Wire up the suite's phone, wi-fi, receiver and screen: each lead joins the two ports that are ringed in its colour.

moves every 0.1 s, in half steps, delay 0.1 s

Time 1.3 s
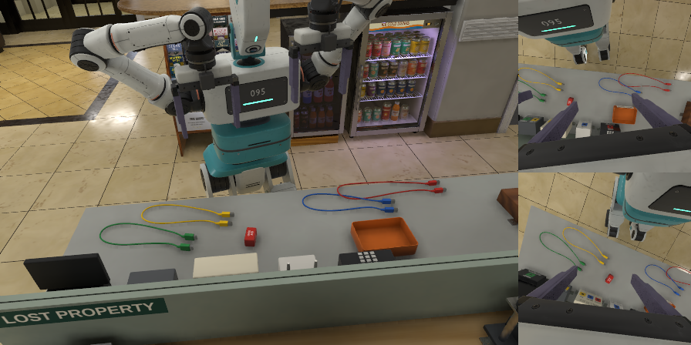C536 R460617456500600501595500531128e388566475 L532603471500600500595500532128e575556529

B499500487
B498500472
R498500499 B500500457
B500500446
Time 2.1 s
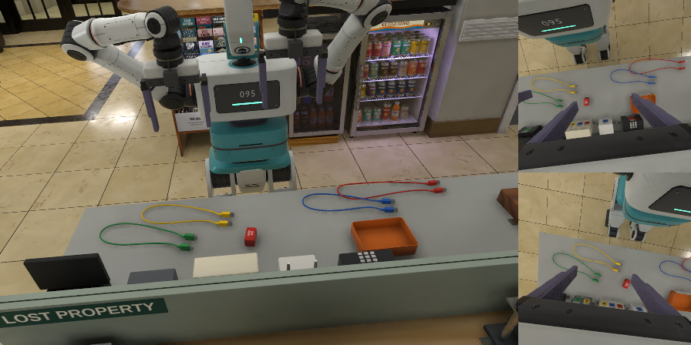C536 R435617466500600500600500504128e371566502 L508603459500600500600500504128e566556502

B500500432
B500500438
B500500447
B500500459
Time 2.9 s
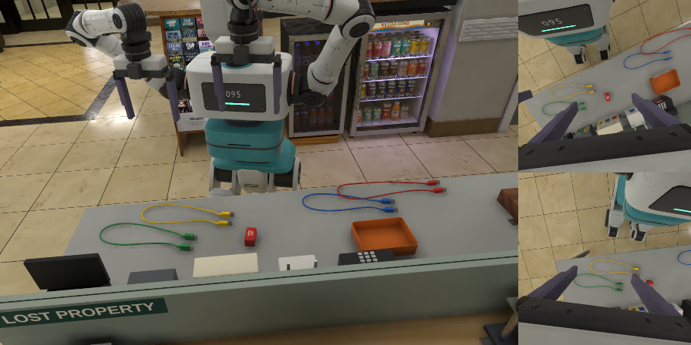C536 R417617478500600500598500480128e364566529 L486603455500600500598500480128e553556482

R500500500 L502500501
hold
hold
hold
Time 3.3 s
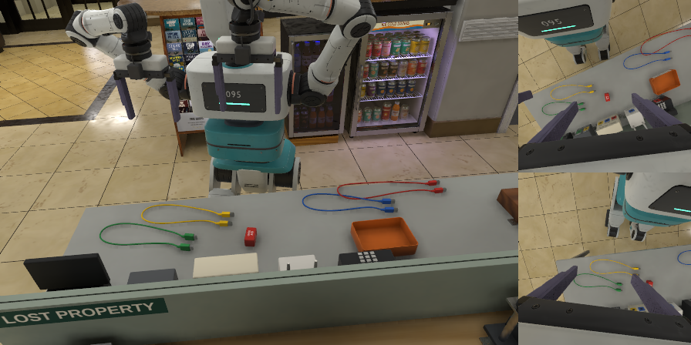C536 R417617478500600500598500480128e364566529 L486603455500600500598500480128e553556483

R495504497503508502460 L495508497500506500460
R486510492507520504460 L487520495500514500460
R475520483510536506460 L476536489500524500460
R465528480517552507500e511496481 L469548482500534500500
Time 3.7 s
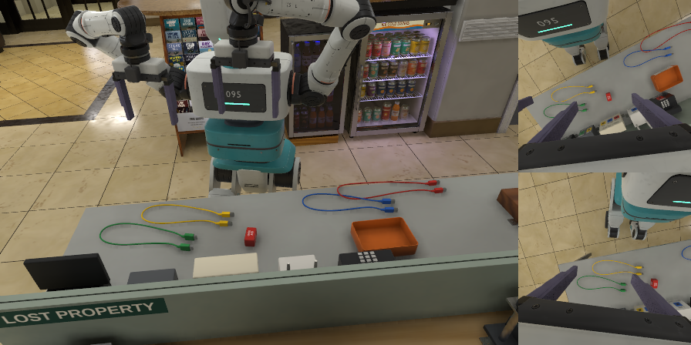C536 R415619477499600504595502470128e364566528 L484606454500600500596500473126e553557481

R460532477521562507500e514498476 L457564478500544500460
R457534475524568507460e510504471 L450574474500552500460
R453536473524572502460e503512470 L447578472500556500460
R453536473523572499460e495518472 L446578474500556500464
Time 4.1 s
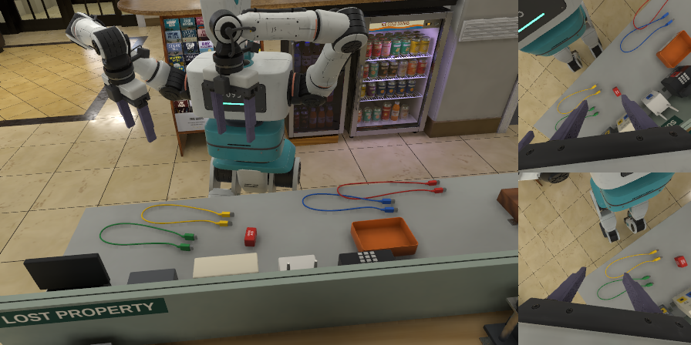C536 R405627471502597523565517426087e367567521 L474622449500600500578500437058e544564470

R455536474523572497460e484532472 L446580474499556502500
R455536474523572492479e473546475 L447580472499556502500
R453538473522574490500e464554482 L447580472499556502500
R453538473520574489500e460558493 L446578474499556502500
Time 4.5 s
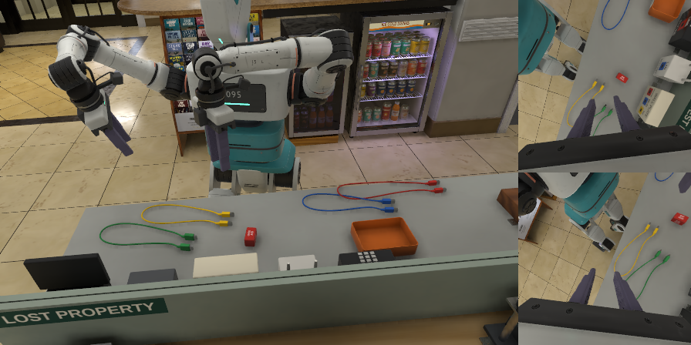C536 R396634466520592534525529407044e363573516 L463638443500600500550500413044e537571463

R455536474518574485500e454564504 L448578475500556500500
R455536474516574484500e452566516 L448578475500556500500
R454536472514576480500e452566532 L449574476499552502500
R456536473512576479500e453568542 L455570479499546502500
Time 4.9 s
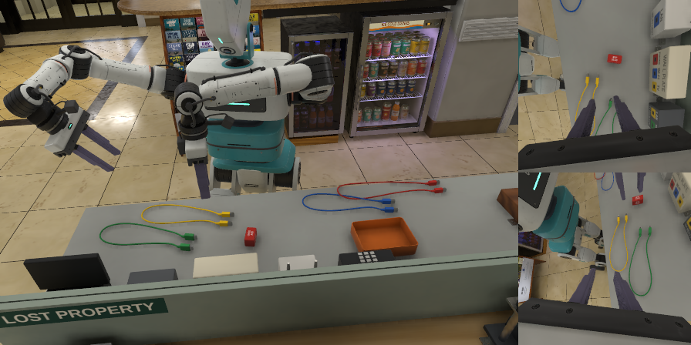C536 R386642460548583527477542412044e354587516 L452655438500600501510501400044e525582456

R457534475507574479500e456564558 L461560480499536502500
R457534475505570480500e462558563 L466548483499526502500
R460530477503556483500e472550553 L477534487497514501500
R467524481501540489500 L486522492
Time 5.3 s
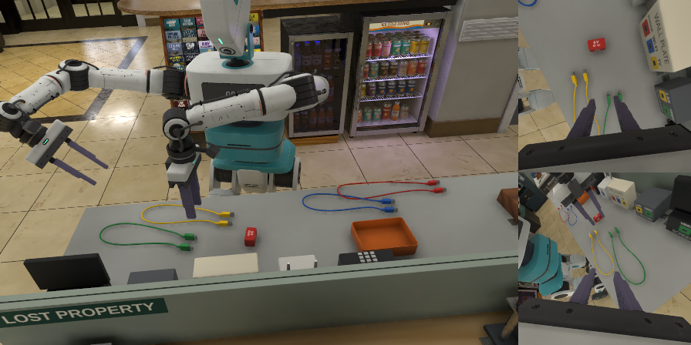C536 R376649455569573499443553438044e345601528 L444667434500600501485501401044e516592454

R478516485500522496500 L491514495
R489510491 L495508497500500500500
R495506497500502500500
hold
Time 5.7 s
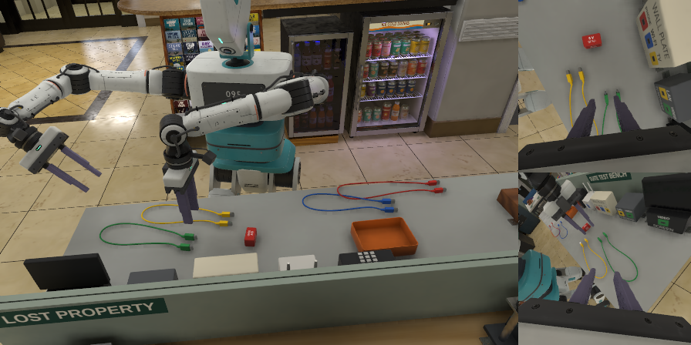C536 R372653452571570489437556447044e342605532 L442670433500600500484500401044e513594454

L500500500
hold
hold
hold
L500512500500500500488
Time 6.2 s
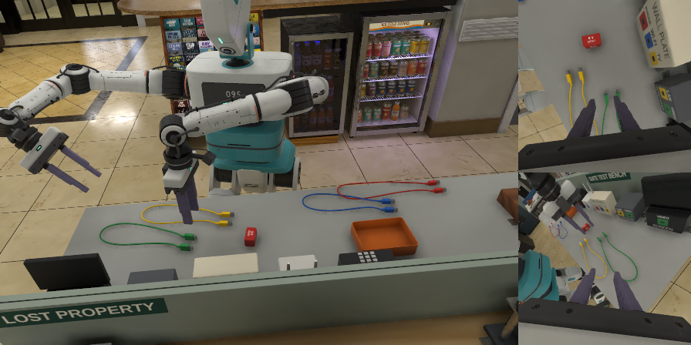C536 R372653452571570489436556447044e342605532 L442670433500600500484500401044e513594454

L500526500
L501548498
L499562497500498500500e497526494
L499566497e494528494
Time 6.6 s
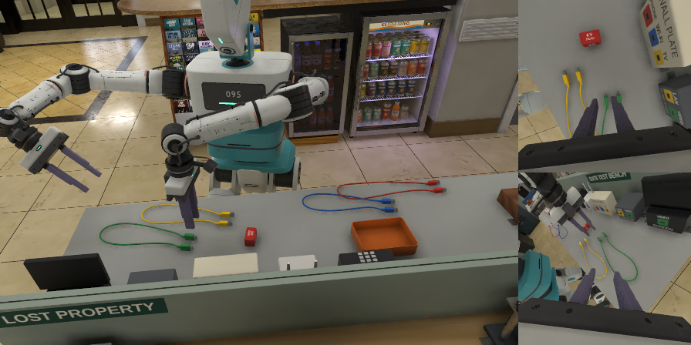C536 R372653452570570489436556447044e342605532 L442679432500600500485500401032e513599452

L499560497e496526495
L499550497
L500536500
L500522500
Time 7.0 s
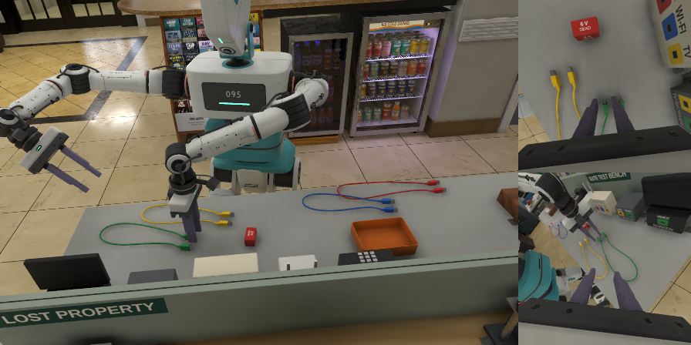C536 R372653452570570489436556447044e342605532 L442689432500600500485500401032e512603452

L500514500
hold
L500502500
hold
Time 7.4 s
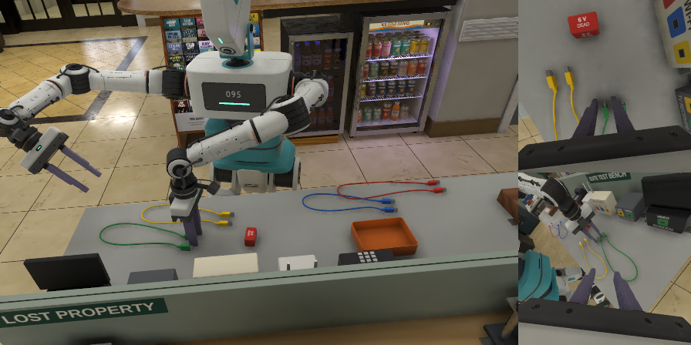C536 R372653452571570489436556447044e342605532 L442692432500600500485500401032e511605451

hold
L500500500500500500468
hold
hold
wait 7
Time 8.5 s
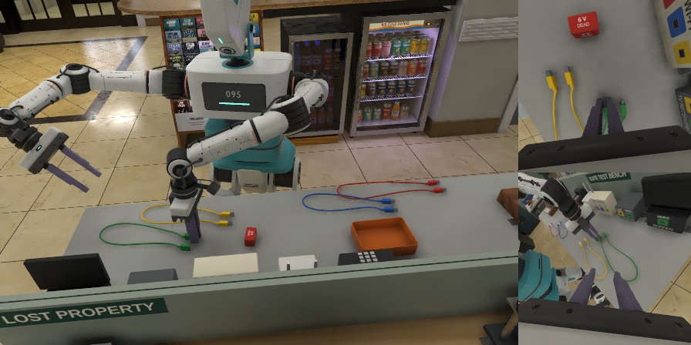C536 R372653452571570489436556447044e342605532 L442692432500600500485500401010e512605451

L498492499
L498482499
L494468499497502501500
L487454495494506503500
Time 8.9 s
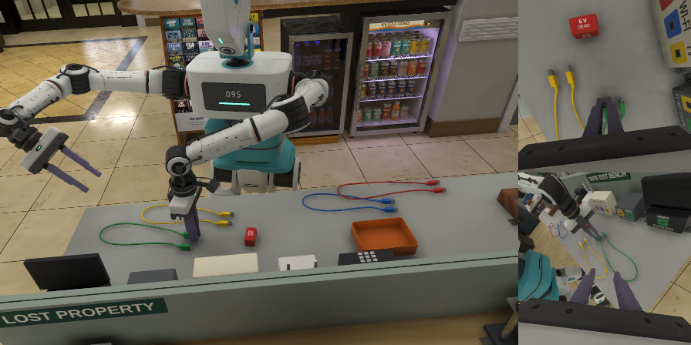C536 R372653452571570489436556447044e342605532 L441689432500600500485500401010e511604451

R506500494 L474448492485516505500e499464511
R514502487503504499500 L461452487475530511500e500460512
R531506474507508495500 L450462483467542518500e509464508
R551508460511514493500 L441468478463550525500e522474501
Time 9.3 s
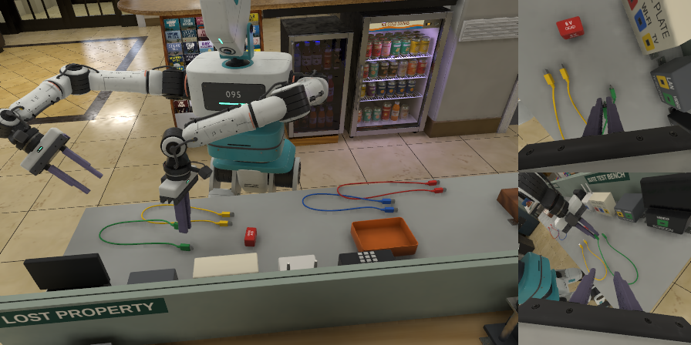C536 R374653450571570489436557449044e343605531 L435679430493599486469485406010e511598453

R566512445515518490500 L435472477463554529500e532486496
R575514437516520488500 L435474477465556533500e541500489
R578518436514520487500 L437476480469556535500e548512484
R576520444511516488500 L444480482475552536500e548526481
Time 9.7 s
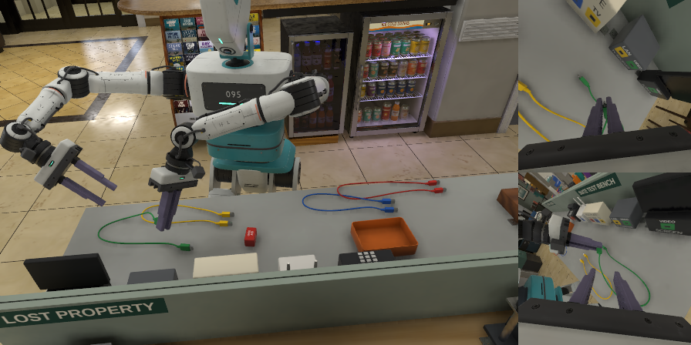C536 R391656436575565487435568466044e346604520 L419672424458585469441448438010e520595452

R565522459508512491500 L455484486480542530500
R552524474506508494500 L469488489487528523500
R536520486 L481490494493516512500
R523514492 L493496496497506505500
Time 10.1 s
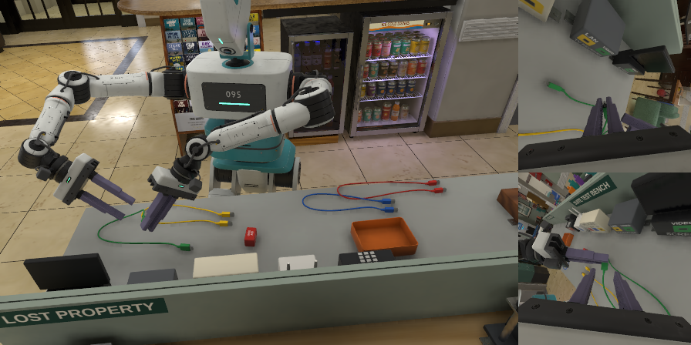C536 R402661430577562486437573474044e349605514 L412670422438574473439433458010e526600449

R511508497
R504504500
hold
hold
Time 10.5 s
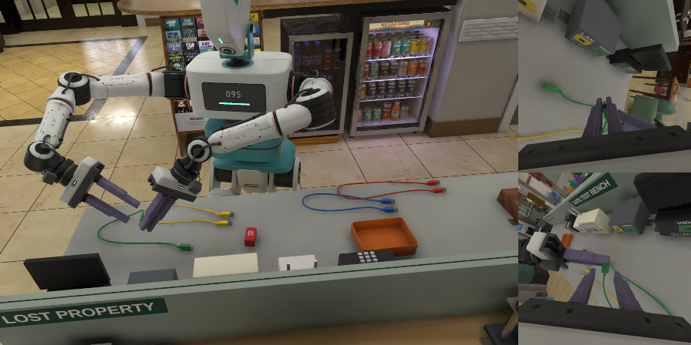C536 R404663430577562485437573474044e349606513 L412669422437573473439432459010e526601449

hold
R508506498499500502500
R518514497495500504500
R526524494497500505500
R529526494498500503500
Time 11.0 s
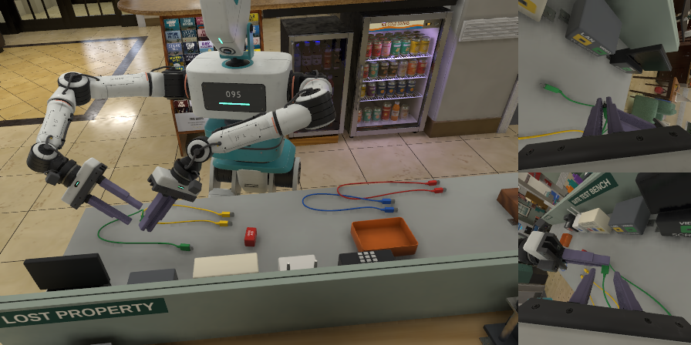C536 R406664429576563485436571472044e349606513 L412670422437573473439432459010e526601449

R524522495
R517514498
R510506499
hold
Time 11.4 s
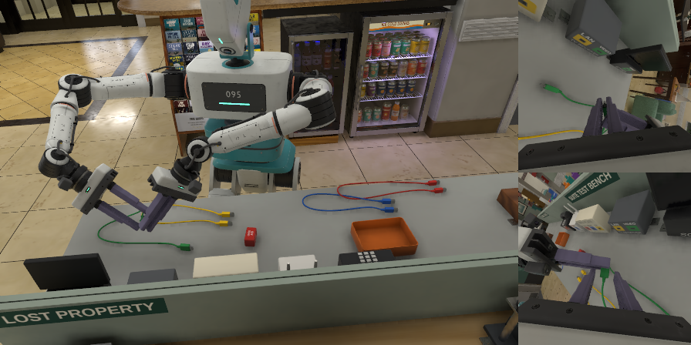C536 R411669428575564484435570472044e350607511 L412669422437573473439432459010e526601449

hold
R498500499500500500460
R498500499500500500460
R500500500500500500460
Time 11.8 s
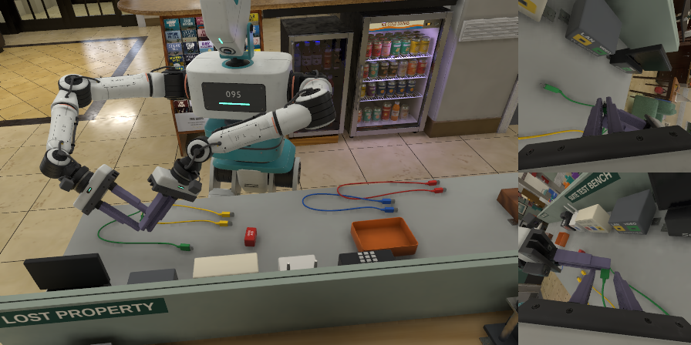C536 R411669428575564484435570472044e350607511 L412669422437573473439432459010e526601449

hold
R500500500500500500469
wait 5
L500500500500500500518
hold
hold
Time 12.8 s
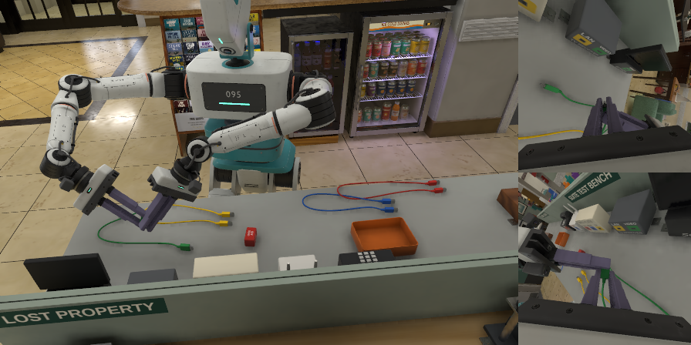C536 R411669428575564484435570472019e350607511 L412669422437573473439432459010e526601449

hold
hold
hold
L503496502
L509490505
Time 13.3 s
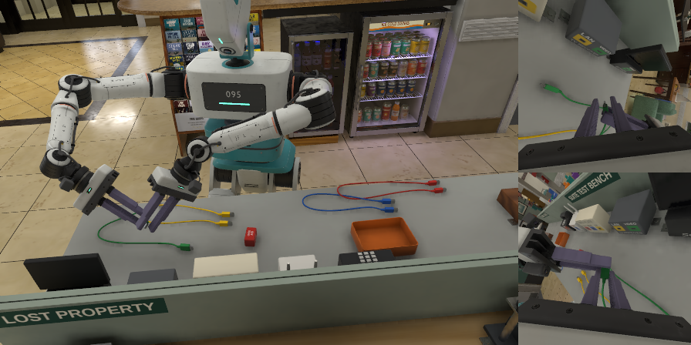C536 R411669428575564484435570472019e350607511 L412669422437573473439432459028e526601449

L522482510501500498500
L536476518
R493500496498502503500 L545482526502500497500
R484502488494506510500 L551496531504500493500
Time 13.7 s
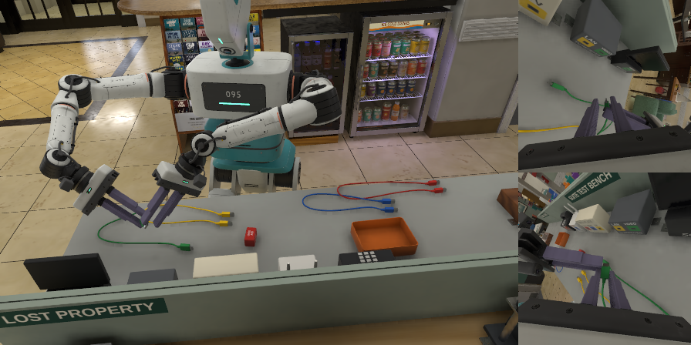C536 R411669428575564484435570472019e350607511 L417666424438573473439433458028e531598449

R468506475488512521500 L545508530505500491500
R448510461484520532500 L533514523504500493500
R429514448480526544500e496476519 L520514514503500495500e505492503
R417514436475530552500e497484514
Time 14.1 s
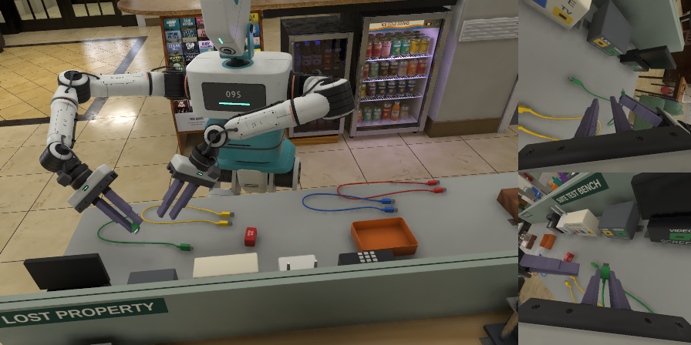C536 R402671421559574470420554474019e349602514 L426667431441577475436437457028e538595450

R414514433475530555500e503484502 L501502503
R418518435478526554500e512488484
R431526440482522547500e514502471
R451536449487516534500e514514467
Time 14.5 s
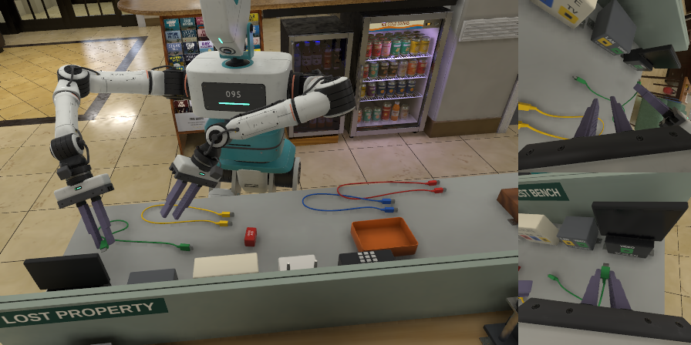C536 R385674408519583448402514486019e351601512 L427668431442578475435438456028e538594450

R469540462493510521500e516512468
R485540473496506511500e514514471
R497532482e511514476
R499520490
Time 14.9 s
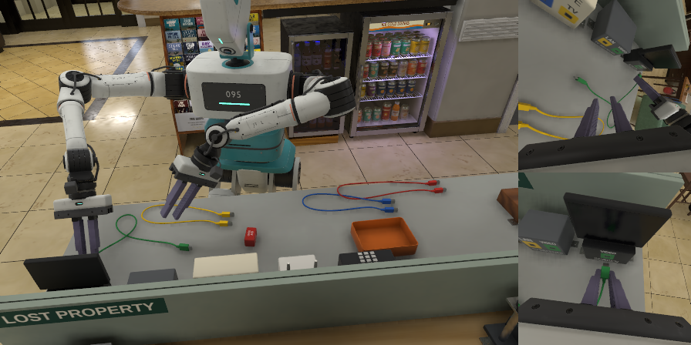C536 R379682400504582443400500493019e354604505 L427668431442578475435438456028e538594450

R499508495
hold
hold
hold
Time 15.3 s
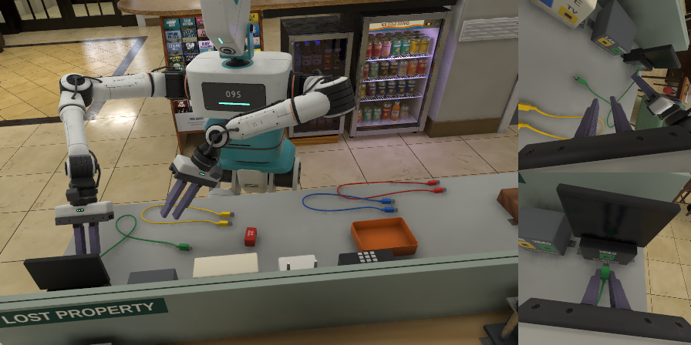C536 R379684399504582443400500493019e354605505 L427668431442578475435438456028e538594450

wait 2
R500500496
R500502491
R502502488
R502502485
R503500483
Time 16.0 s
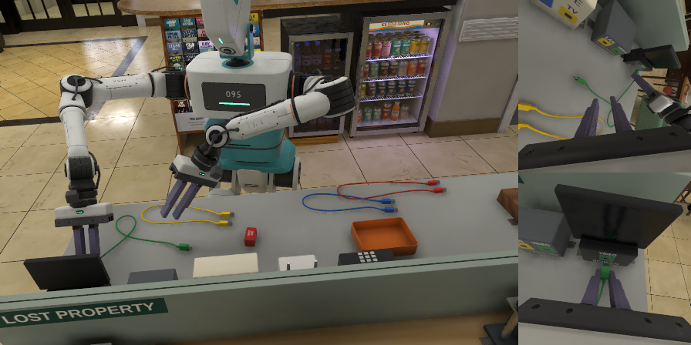C536 R379685397504582443400500493019e355605503 L427668431442578475435438456028e538594450

R501500482
R501500482
R502500480
R502500476
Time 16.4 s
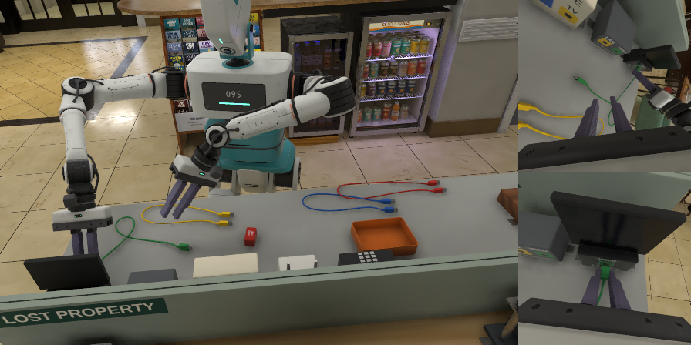C536 R379685394504582443400500493019e357606501 L427667431442578475435438456028e538594450

R503500467
R501500462494500499500
R504500456 L501504494
hold
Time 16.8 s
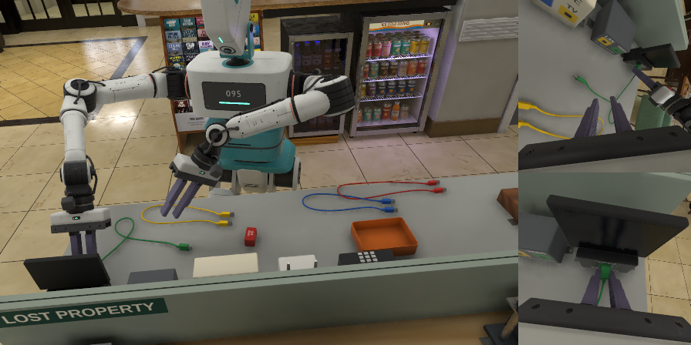C536 R379685392504584445400500493019e359607498 L427667432442578475435438457028e538594450

hold
R502500476493498501500
R503500486
R503500495
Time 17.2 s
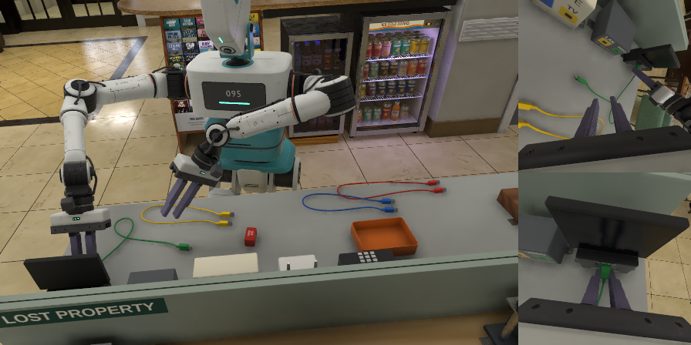C536 R379685392504584445400500493019e359607498 L427667431442578475435438457028e538594450

R501500503496498500500 L498502499
R501498505
hold
hold
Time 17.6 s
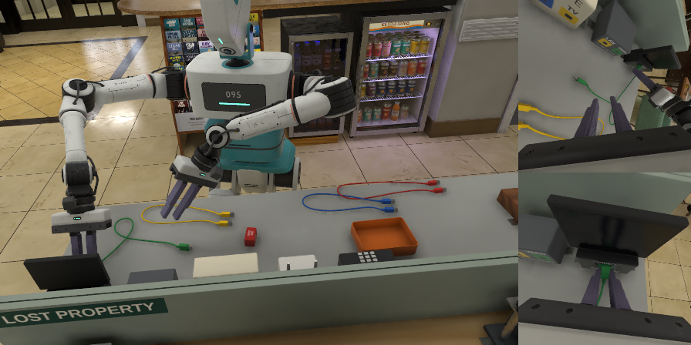C536 R379685392503582443400500493019e358606499 L427668431442578475435438456028e538594450

R502498504501498498514
hold
hold
hold
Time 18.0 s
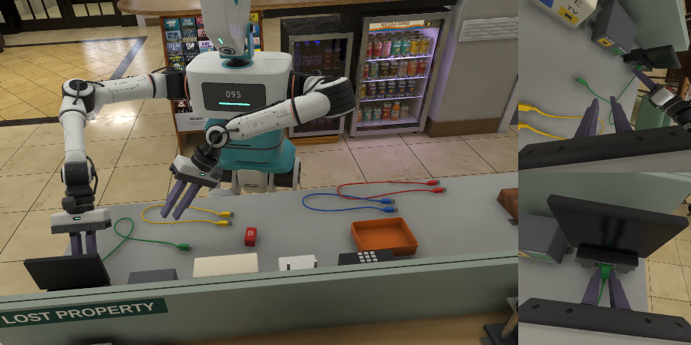C536 R379685392504582444400500493019e358607499 L427668431442578475435438456028e538594450

R498498503 L500500500501498498516
R498494508 L502502497502494497500
R497486517 L505502496504490493500
R497472533 L508506493507482488500
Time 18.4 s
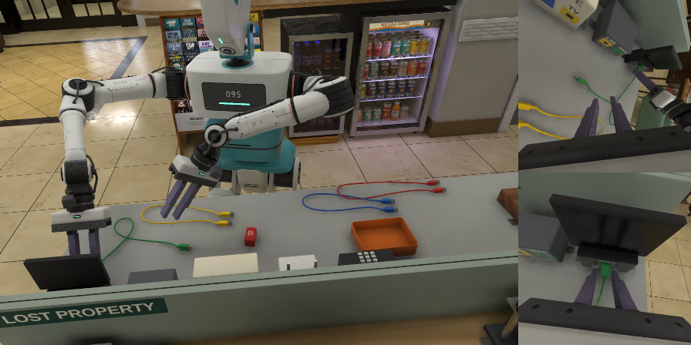C536 R379684393505582444400500493033e357606501 L427668431443579475435439455028e537594450

R496462551501500494511e472476549 L512510491510474483500
R492452571503500486500 L515514490516466477500
R486448589508500477500 L519516488519460474500
R484448604511498469500 L519516488522458473500
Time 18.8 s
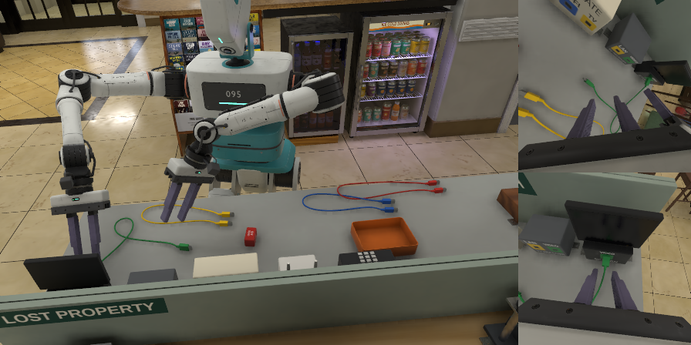C536 R378676404508583444400505493033e351602511 L430670429459587473438451438044e530591452

R485446611512496463500 L521518487525456473500
R484446613512496459500 L521518487527456476500
R484446613515494458500 L520518486528458479500
R486450605512494463500 L520516486526462483500
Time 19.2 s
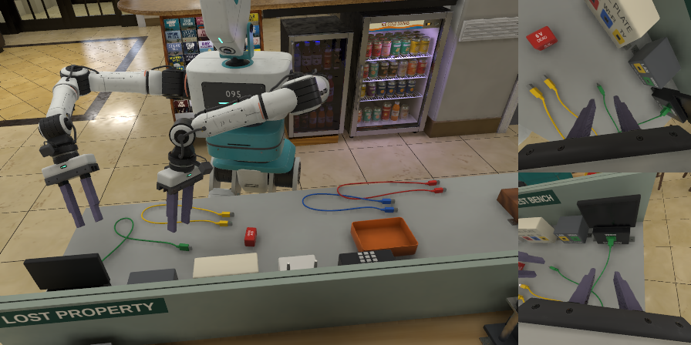C536 R375664427530581450405531493044e341608535 L434674426485597481456476414044e517594453

R487454592511494469500 L520516486522468485500e459526507
R491466573507496479500 L517514487518476489500e469522505
R494476552504498489500 L513512489513482494500e480518502
R496484532 L511510493506490497500
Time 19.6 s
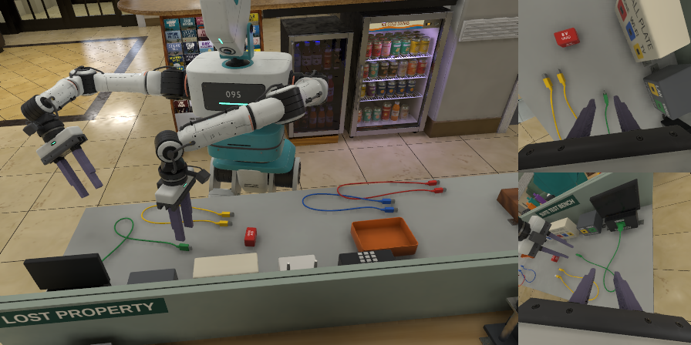C536 R372654448550575457415553492044e340615553 L438677423499600498478498402044e507601454

R497492517 L507506495
R499498506 L502502497500500500500
hold
L500500500
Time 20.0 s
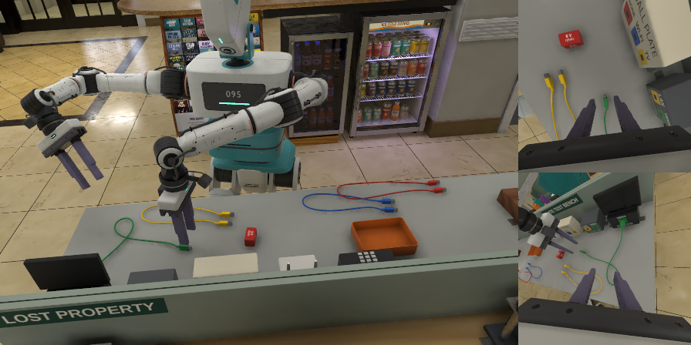C536 R372653452551575458416553492044e340616554 L440678422500600500481500402044e507601454

R500500500
hold
hold
L500512500500500500488
L499526502
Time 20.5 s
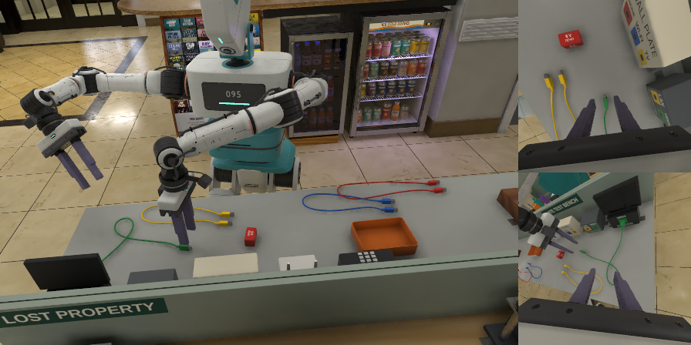C536 R372652452551575458416553492044e340616554 L440678422500600500481500402044e507601454

L499542502
L497548501
L498544499
L500534500
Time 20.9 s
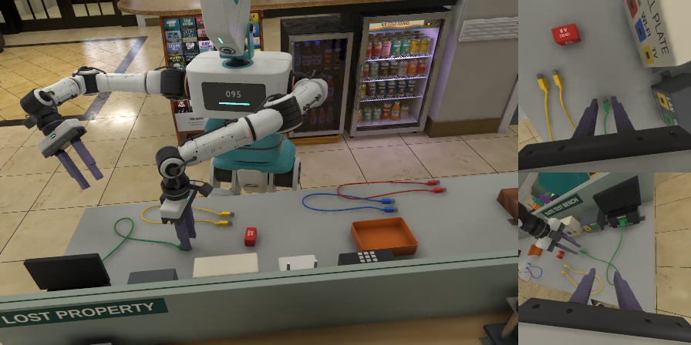C536 R372652452551575458416553492044e340616554 L439686422500600500481500402032e507606453

L500524500
L500516500
hold
hold
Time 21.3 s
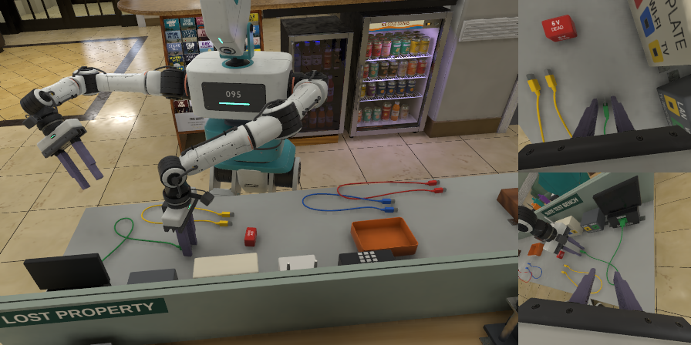C536 R372652452551575458416553492044e340616554 L439692422500600500481500402032e506609452

hold
L503500499
L505500499500498500500
hold
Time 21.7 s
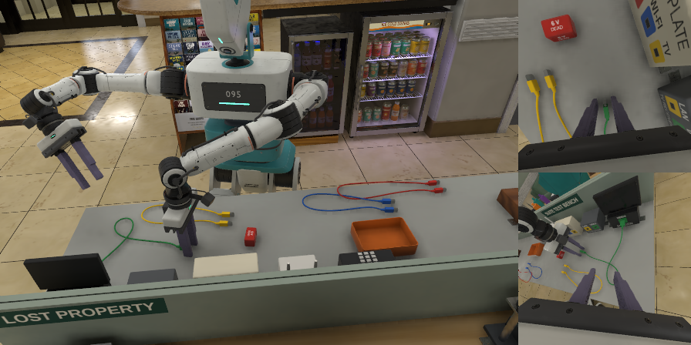C536 R372653452551575458416553492044e340616554 L440692422500600500481500402032e506609452

hold
hold
L500500500500500500468
hold
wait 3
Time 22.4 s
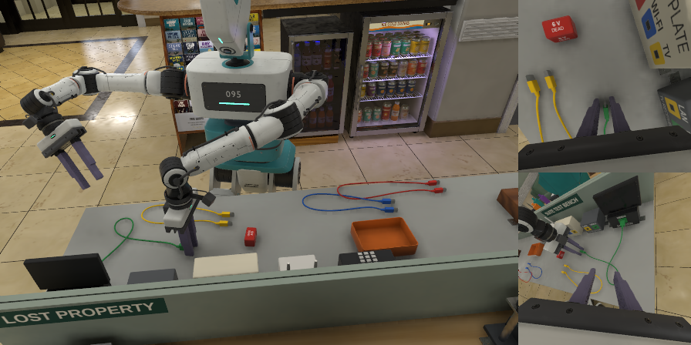C536 R372653452551575458416553492044e340616554 L440692422500600500482500402013e507609452

hold
L500494500
L497482501e500484504
L496466500497504501500
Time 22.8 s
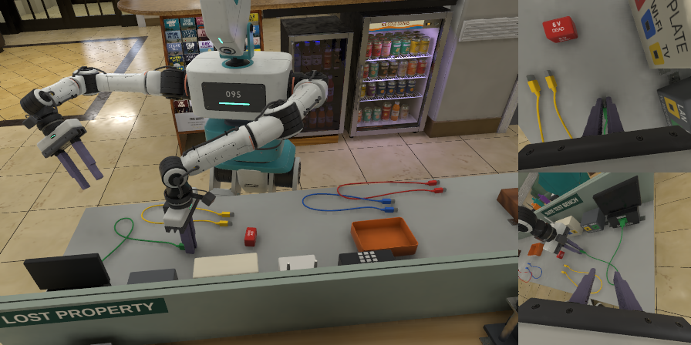C536 R372653452551575458416553492044e340616554 L440691422500600500482500402010e507609452

L491450500494510503500
R508500498 L485448498484520507500
R522500490 L477454496473532515500
R547502478 L471466495465544521500e552452497
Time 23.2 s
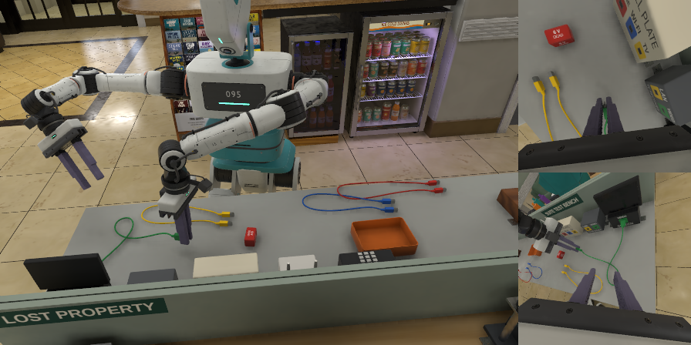C536 R373653451551575458416553492044e340616554 L437681422496600491471490405010e509602453

R576506467 L469474494463552529500e563460494
R598508457 L466478495464556535500
R609506450e506462437 L465480496465558537500
R612508449e511456428 L464480498470560540500
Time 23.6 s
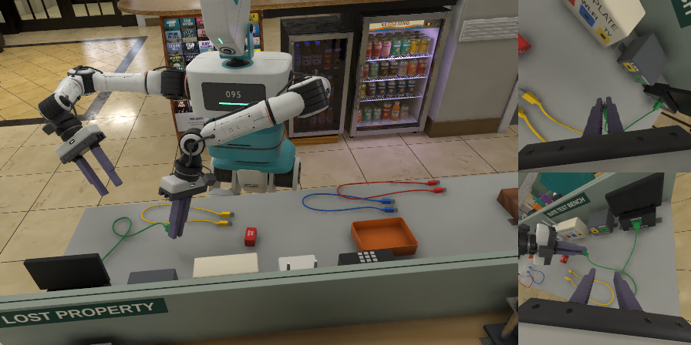C536 R390654443551575458416553493044e340612546 L430676421466590471444456429010e522594452

R606512452e516464424 L464480498473562542500
R586518459e517474434 L467482497478556543500
R560522467e515484449 L472486500485546538500
R540522474e513492461 L476484498490540533500e548588488
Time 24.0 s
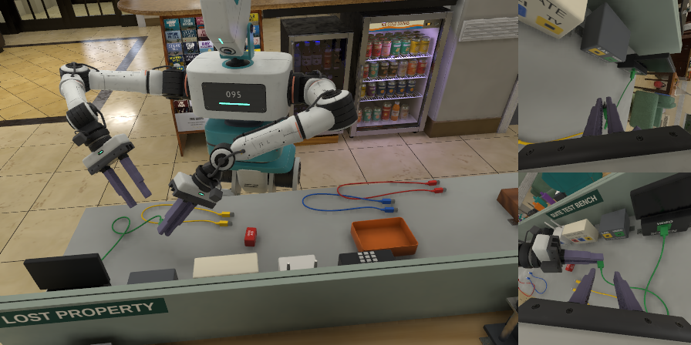C536 R411657434551575458416553493044e343604530 L423672420431569479439428466010e539602448

R526520483e509496473 L481486496492532526500e536600493
R516518488e505498482 L489494496494524519500e524590498
R507512495 L494496499496514511500
R501504498
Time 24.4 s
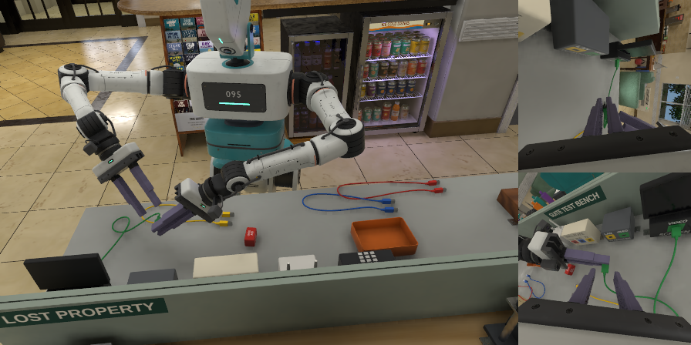C536 R416661430551575458416553493044e345603524 L420670420417555492447417482010e547621447

hold
hold
R506510497
R514520492
